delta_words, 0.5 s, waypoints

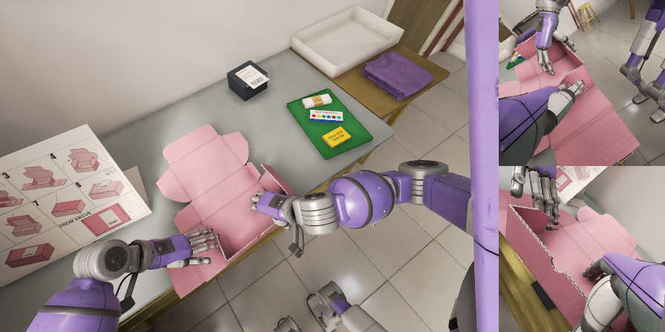R 25 635 189, 4 100 2, -82 2 57, 96, tips 15 -8 123, 21 106 124, 4 108 125, -12 106 121. L -209 625 68, -10 99 -13, -83 -16 -53, 29, tips 56 -104 74, 27 -142 97, 4 -154 102, -18 -145 97. Base. Camera 1453, -5 87 49, 100 6 0

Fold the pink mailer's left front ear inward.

R right 5 down 14 near 1 tipnear 2 tipright 3 close 9t500500500i500500500m501488503r500500500 L right 52 up 18 away 4 tipnear 7 cw 1 tipleft 2 open 1t500500500i500499499m500500500r499500500 B500500500
